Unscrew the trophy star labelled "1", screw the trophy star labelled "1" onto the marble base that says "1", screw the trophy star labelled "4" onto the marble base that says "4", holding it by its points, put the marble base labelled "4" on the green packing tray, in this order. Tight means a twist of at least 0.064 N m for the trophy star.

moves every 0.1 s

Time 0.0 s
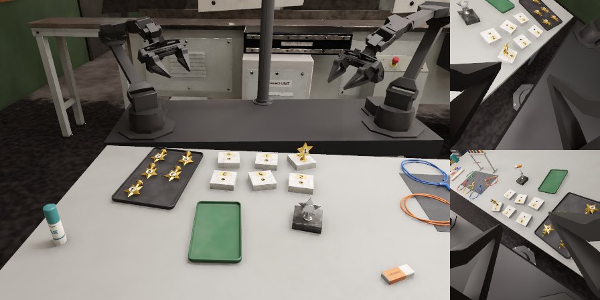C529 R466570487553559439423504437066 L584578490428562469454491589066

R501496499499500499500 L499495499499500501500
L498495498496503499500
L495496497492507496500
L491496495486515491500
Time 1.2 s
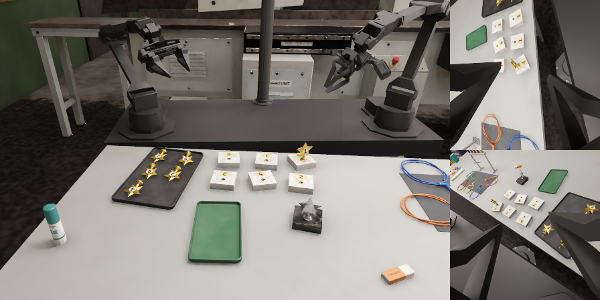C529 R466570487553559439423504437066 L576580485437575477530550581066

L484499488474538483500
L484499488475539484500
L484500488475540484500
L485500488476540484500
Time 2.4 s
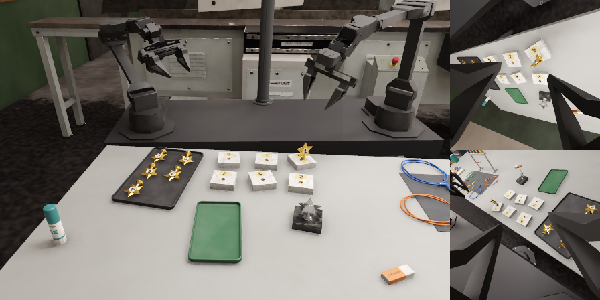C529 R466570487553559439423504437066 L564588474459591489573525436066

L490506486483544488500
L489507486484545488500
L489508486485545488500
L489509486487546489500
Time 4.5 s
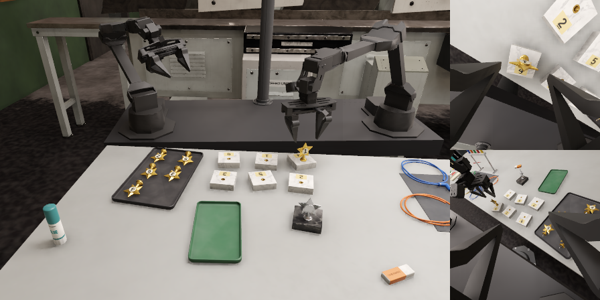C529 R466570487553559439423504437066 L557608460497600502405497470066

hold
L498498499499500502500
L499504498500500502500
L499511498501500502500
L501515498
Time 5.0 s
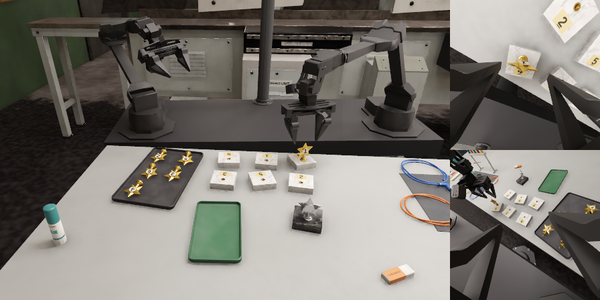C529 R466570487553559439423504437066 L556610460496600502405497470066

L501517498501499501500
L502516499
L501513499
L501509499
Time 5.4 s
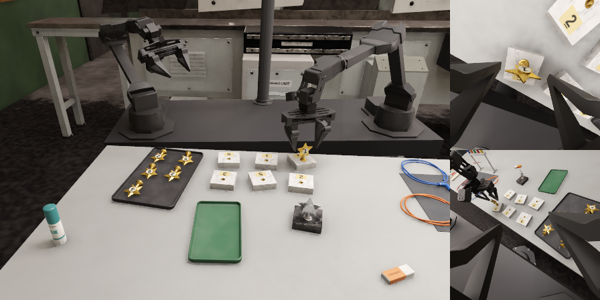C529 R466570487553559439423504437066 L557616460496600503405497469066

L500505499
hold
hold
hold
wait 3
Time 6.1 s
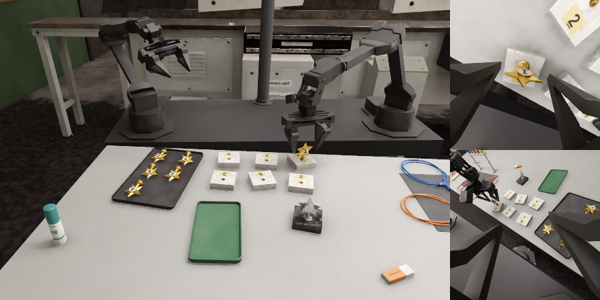C529 R466570487553559439423504437066 L557617460496600503405497469066

L500498499499500501460
L500497499499500501460
L500497499499500501460
L500496499500500501490
L501499500500500500490
L503505501501500499490
L505508501502488497500
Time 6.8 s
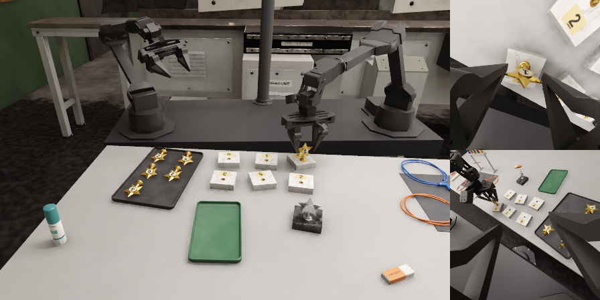C529 R466570487553559439423504437066 L557618460496600503405497469049

L505508501502467497500
L505508502503447496500
L505508502503437496500
L504508502503434496500
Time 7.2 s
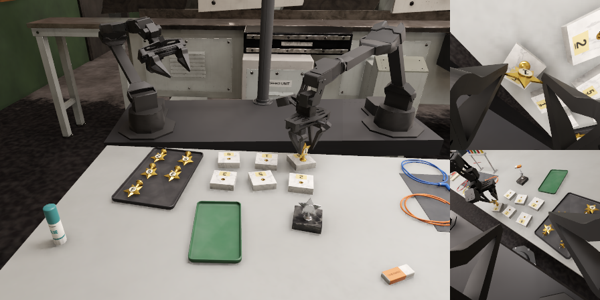C529 R466570487553559439423504437066 L557618460496600503429499429049

L504508502503434496500
L504508502503434496500
L504508501503435496500
L503508501503435496500
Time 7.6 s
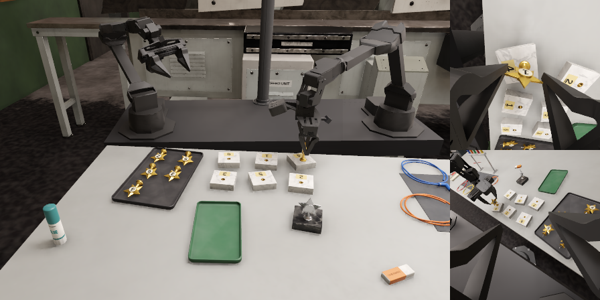C529 R466570487553559439423504437066 L557618460496600503488502401049

L503507501503435496500
L503507500503434496500
L503508500503434496500
L503508499503434496500
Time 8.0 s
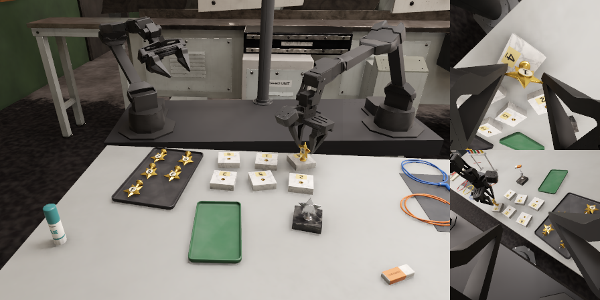C529 R466570487553559439423504437066 L557618461496600503566505425049

L504508499503434496500
L504508499503434496500
L504508499503434496500
L504508498503434496500
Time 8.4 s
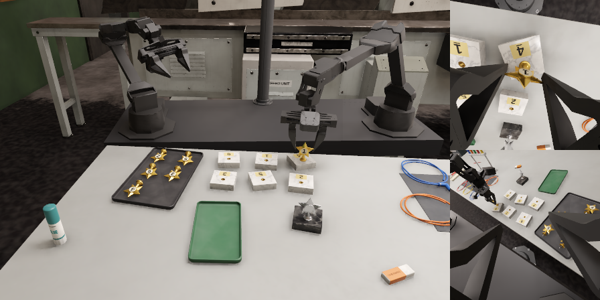C529 R466570487553559439423504437066 L557618461496600503598504481049

L504508498503434496500
L505508498503434496500
L505508498503433496500
L505508499504433495500
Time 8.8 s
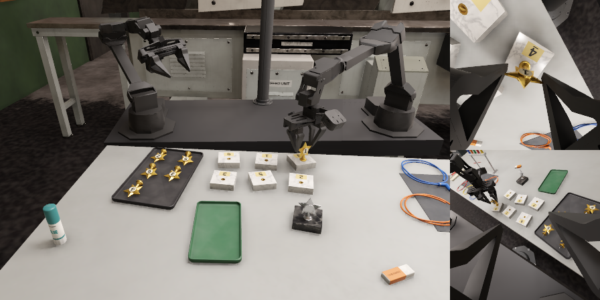C529 R466570487553559439423504437066 L557617461496600503580502561049

L505508499504434495500
L505508499504434495500
L505508499504434495500
L505508499503434496500
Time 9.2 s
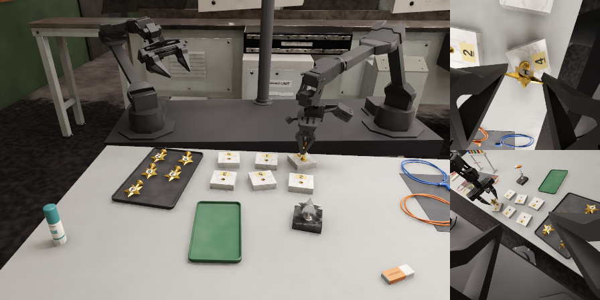C529 R466570487553559439423504437066 L557617461496600503526498597049

L505508500503434496500
L503501500502445497500
L502489499501465500500
L500482499499484502517
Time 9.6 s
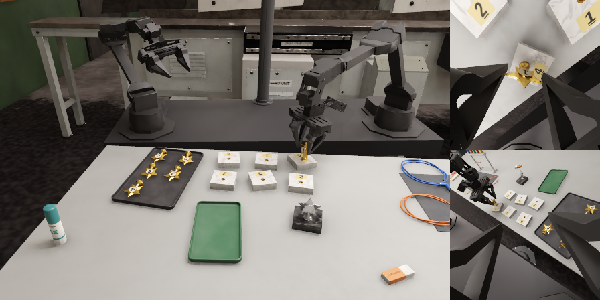C529 R466570487553559439423504437066 L557617460496600503454496589049

hold
L499481498
hold
L499482498497512503500
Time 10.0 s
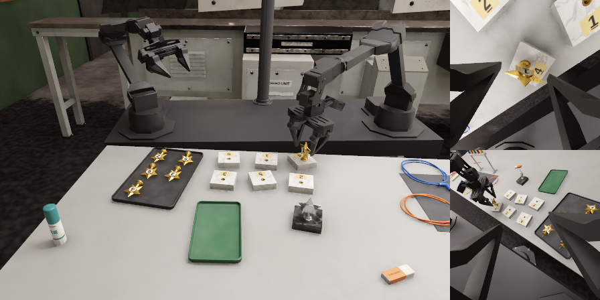C529 R466570487553559439423504437066 L557617461497600503451495587066

L498482497496534504500
L498482497495554504500
L498482497495564504500
L498483497494567504500
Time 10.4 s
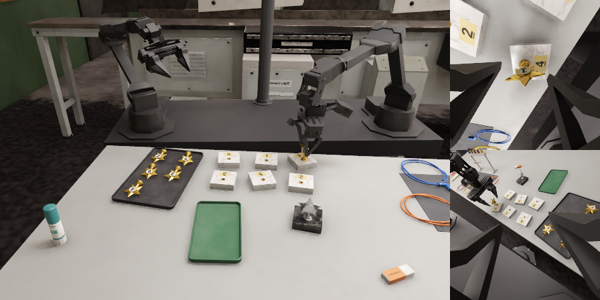C529 R466570487553559439423504437066 L558617461497600504497496600066

L497483496494568505500
L496484496494569505500
L496484496494568505500
L496484496494568505500
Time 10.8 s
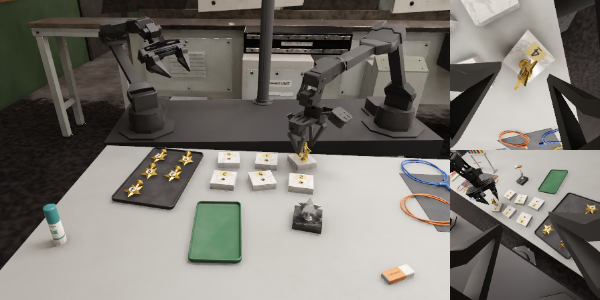C529 R466570487553559439423504437066 L558617461497600503569500572066

L496483497494568505500
L496483497494568505500
L496483497494568505500
L496483497494568505500
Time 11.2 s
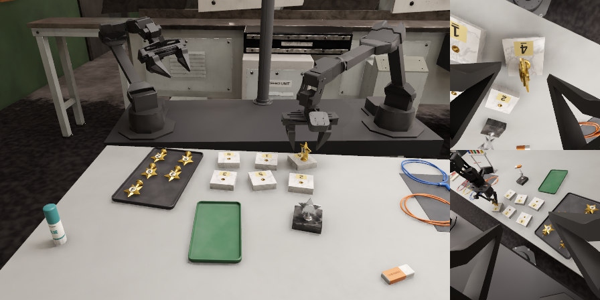C529 R466570487553559439423504437066 L558617461497600503600503493066

L496483497494568505500
L496483497494568505500
L496483497494568505500
L496484497495557504500
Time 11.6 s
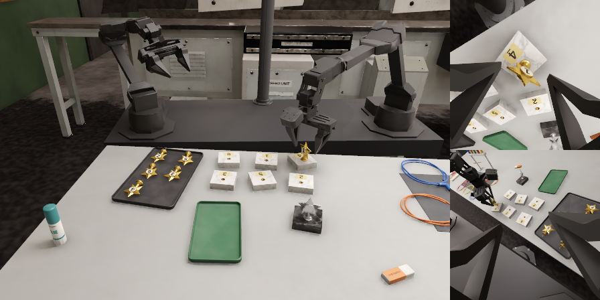C529 R466570487553559439423504437066 L558617461497600503566505425066

L496484497496536504500
hold
L497485497
hold
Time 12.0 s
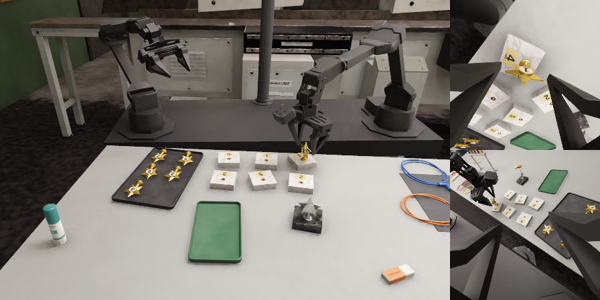C529 R466570487553559439423504437066 L557617460497600503548504412066

hold
L497485497498500503460
L497485497498500503460
L497485497498500503460
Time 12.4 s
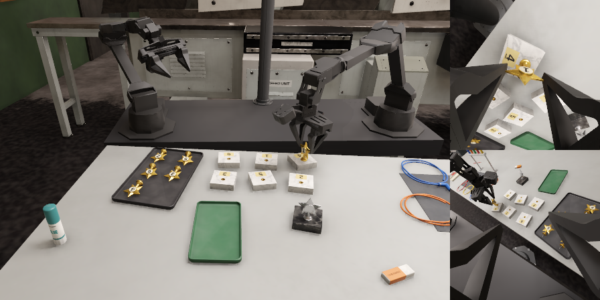C529 R466570487553559439423504437066 L557617460497600503548505412050

L497485497498500503490
L499491498498500502490
L502501500500500499490
L503507501501488497500
L503507502502466496500
L503508503503446496500
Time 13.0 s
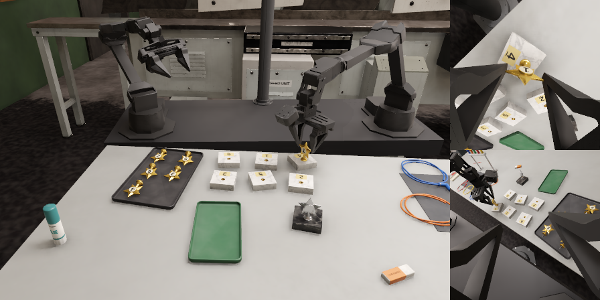C529 R466570487553559439423504437066 L557617460497600503565505424050

L503508503503435495500
L503508503503433495500
L503508503503432495500
L503508503503432495500
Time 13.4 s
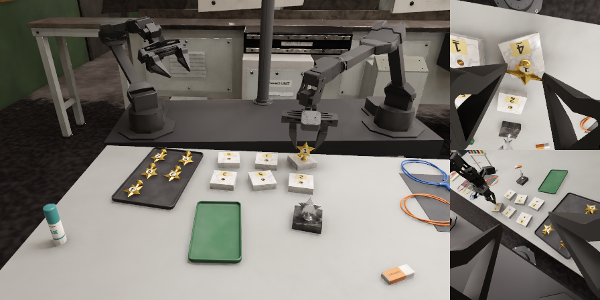C529 R466570487553559439423504437066 L558617460497600503600503491050

L503508503503432495500
L503508503503432496500
L503508502503432496500
L503508502503432496500
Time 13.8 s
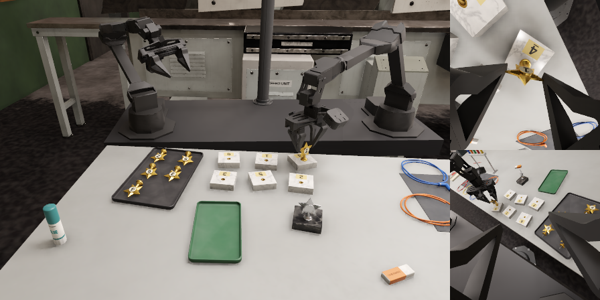C529 R466570487553559439423504437066 L558617460497600503583501556050

L503508502503432496500
L503508502503432496500
L503508502503431496500
L503508502503431496500
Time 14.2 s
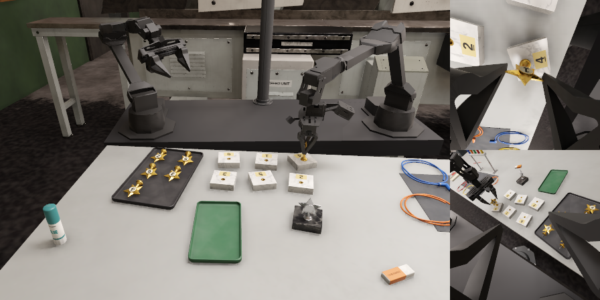C529 R466570487553559439423504437066 L558617460497600503509497600050

R500497500 L503508502503431496500
L501502501502443498500
L498491498500464502500
L496486497498484504516
